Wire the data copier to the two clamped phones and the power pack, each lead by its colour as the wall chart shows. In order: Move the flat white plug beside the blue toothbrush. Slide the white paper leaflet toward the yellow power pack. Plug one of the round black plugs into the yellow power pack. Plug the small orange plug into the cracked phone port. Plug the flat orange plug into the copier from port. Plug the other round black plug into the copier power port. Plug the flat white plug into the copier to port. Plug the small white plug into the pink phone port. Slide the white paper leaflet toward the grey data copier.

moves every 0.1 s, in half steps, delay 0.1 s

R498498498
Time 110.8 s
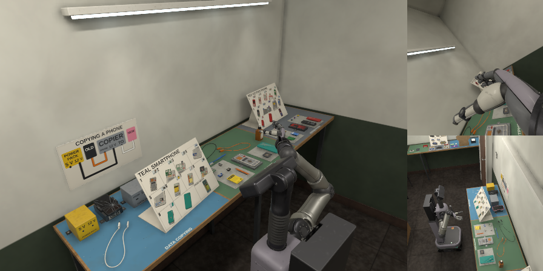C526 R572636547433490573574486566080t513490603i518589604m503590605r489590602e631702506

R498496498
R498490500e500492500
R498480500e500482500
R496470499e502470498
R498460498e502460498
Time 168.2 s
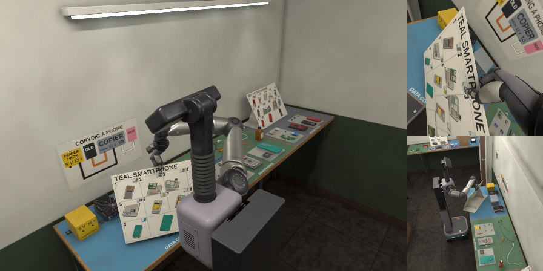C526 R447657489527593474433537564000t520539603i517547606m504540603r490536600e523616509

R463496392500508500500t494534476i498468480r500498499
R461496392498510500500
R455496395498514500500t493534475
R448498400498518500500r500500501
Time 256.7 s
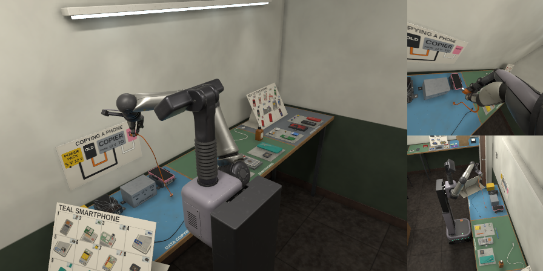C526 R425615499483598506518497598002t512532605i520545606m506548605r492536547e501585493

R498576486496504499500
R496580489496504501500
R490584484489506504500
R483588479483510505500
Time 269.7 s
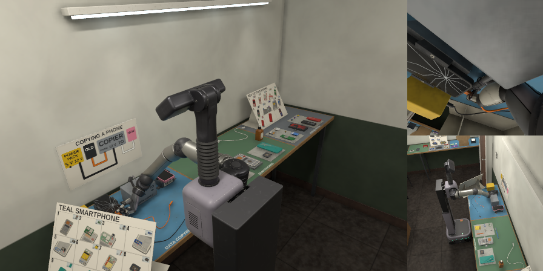C526 R389717500423507437517598490000t508533604i521544606m508548605r492536547e472640512

hold
hold
hold
hold
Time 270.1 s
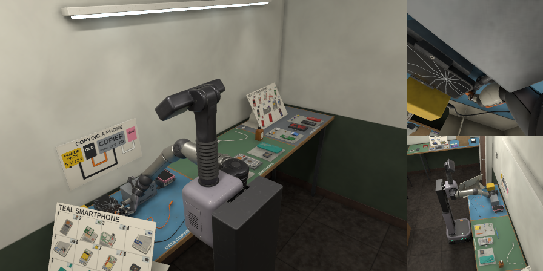C526 R389717500423507437517598490000t507534604i521543606m509548605r492536547e472641511

hold
R488492512t505518493i497491496m497492496
R490494509t500499500i500499500m500499500
R493494507t500498500i500501500m501501500
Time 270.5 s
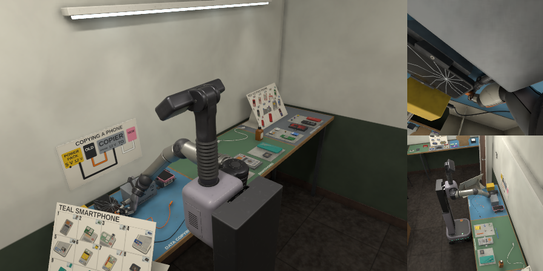C526 R388717500422507437517598490001t507534604i522545606m508549605r492536547e472640511

R495496505t501497500i500502500m501502500
R498498502t501497500i500504500m501504500
R498500500t502493500i501511500m500507499r500499502
Rt503489501i500515499m499509500r500499504
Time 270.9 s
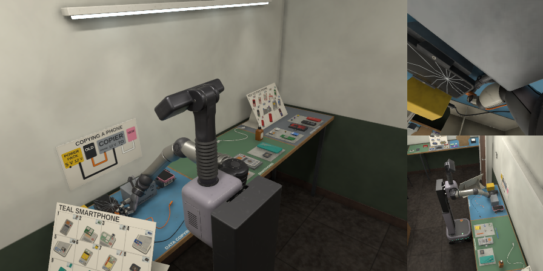C526 R388717500422507438516598490007t507530604i521549606m509552605r492536547e472640512

R501500496500500500500t504491500i498512498m497506500r500498505
Rt503495500i498504499m497502500r500499505
Rt502498500i499499500r500499504
Rm498500500
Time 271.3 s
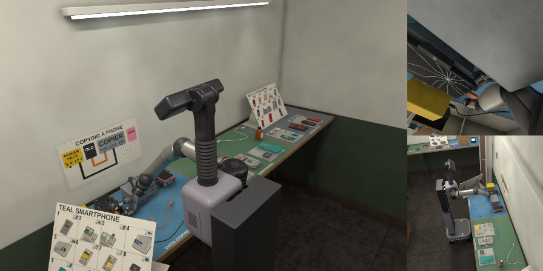C526 R388717500422507438516598490026t511521604i520560605m506558605r492534553e472640512

Rr500500502
hold
R502498498
Rm500501500
R502498498m500501501
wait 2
R506498501
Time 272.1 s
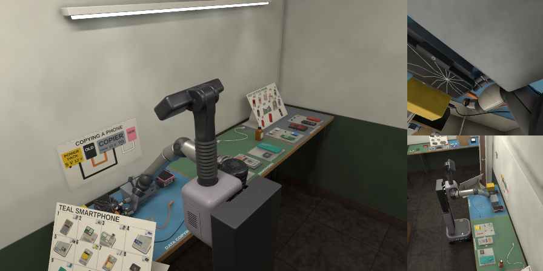C526 R388717500422507438516598490026t512520604i520559605m505559606r492534556e473639512

R514498502m500499499
R526498504
R536496502
R548496490
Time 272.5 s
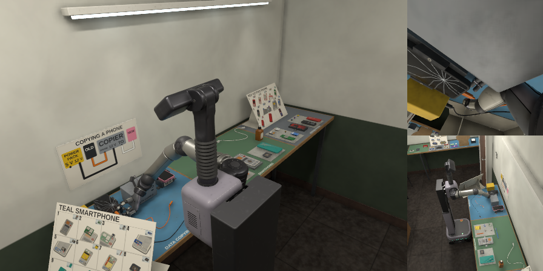C526 R392717501422506438516598490026t512520604i520559605m505558605r492534556e475638514

R556496479
R553498474
R542496479
R525498486
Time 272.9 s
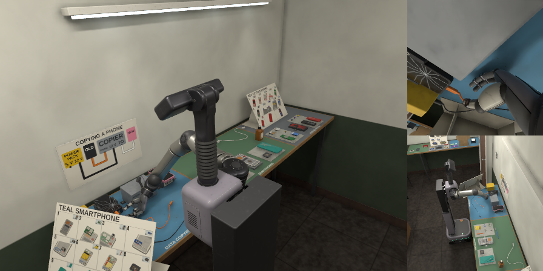C526 R400717498422506438516598490026t512520604i520559605m505558605r492534556e480634518

hold
R503500496
hold
hold
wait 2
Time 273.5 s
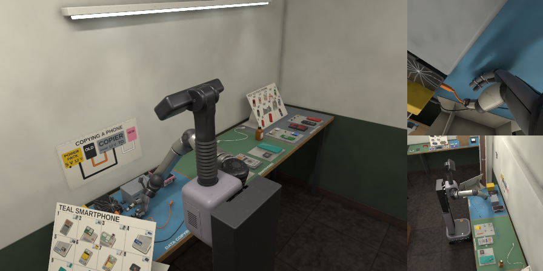C526 R403716497422506438516598490026t512520604i520559605m505558605r492534556e482633519

R500498498
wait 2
R503488494
R507474493
R513448486
R519426481
R526406476502502500500
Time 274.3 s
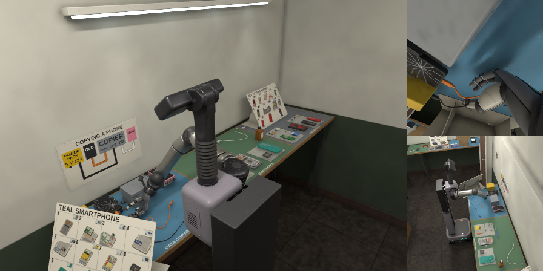C526 R404711496422507438516598490026t512520604i520559605m505558605r492534556e485626519

R530400477504508501500
R533412483508518503500
R536434492513530504500
R538460500520542501500
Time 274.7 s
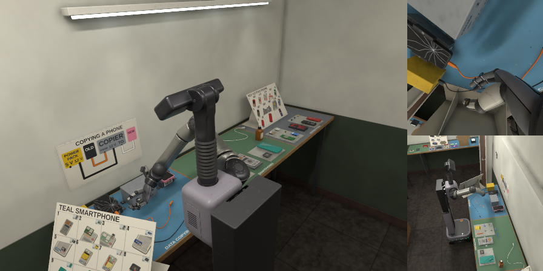C526 R409695493417508444514599492026t512520604i520559605m505558605r492534556e495612519

R541480507525552498500
R542492513528558492500
R544498517528560489500
R541500519527560482500
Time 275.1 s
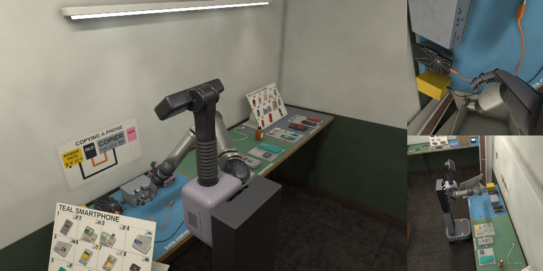C526 R415691495406514470514599501026t512520604i520559605m505558605r492534556e507614525

R537502518526560476500
R535504518523558469500
R533506520518556463500
R533510520514554456500
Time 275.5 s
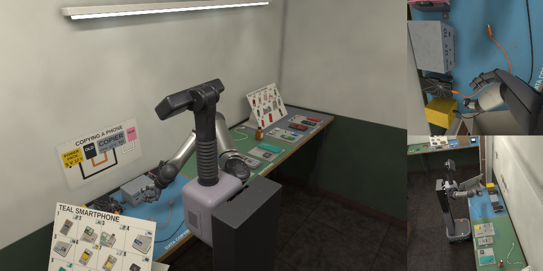C526 R423692500406531513532594509026t512520604i520559605m505558605r492534556e504614523

R533512522510552451500
R533516522507546446500e443484466
R531518523501542443500
R529522523495538442500
